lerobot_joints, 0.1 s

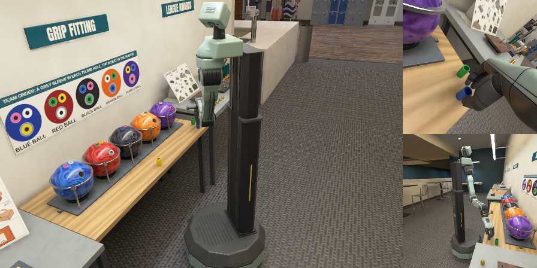R joints 100 24 70 -2 -58 3, -21 -663 50, 0 0 -100, -21 -98 0, 32, tips 20 31 149, 31 81 150, 8 83 150, -13 49 79. Torso joints 660. Base. Camera 552 1426 1100, -24 -85 -48, -96 29 -4
{"j1.pos": 99.8, "j2.pos": 24.5, "j3.pos": 70.4, "j4.pos": -2.0, "j5.pos": -57.8, "j6.pos": 2.9, "grip.pos": 28, "thumb_x.pos": 19.5, "thumb_y.pos": 30.6, "thumb_z.pos": 148.7, "index_x.pos": 31.0, "index_y.pos": 81.4, "index_z.pos": 150.2, "middle_x.pos": 8.2, "middle_y.pos": 82.8, "middle_z.pos": 149.7, "ring_x.pos": -13.2, "ring_y.pos": 48.6, "ring_z.pos": 79.2, "t1.pos": 659.7, "forward.pos": 0.0, "left.pos": 0.0, "turn_left.pos": 0.0}

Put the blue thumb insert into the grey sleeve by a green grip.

{"j1.pos": 99.8, "j2.pos": 24.4, "j3.pos": 70.1, "j4.pos": -2.0, "j5.pos": -57.2, "j6.pos": 2.9, "grip.pos": 21, "thumb_x.pos": 19.5, "thumb_y.pos": 34.6, "thumb_z.pos": 148.7, "index_x.pos": 31.0, "index_y.pos": 75.4, "index_z.pos": 150.2, "middle_x.pos": 8.2, "middle_y.pos": 77.8, "middle_z.pos": 149.7, "ring_x.pos": -13.2, "ring_y.pos": 49.0, "ring_z.pos": 78.8, "t1.pos": 659.7, "forward.pos": 0.0, "left.pos": 0.0, "turn_left.pos": 0.0}
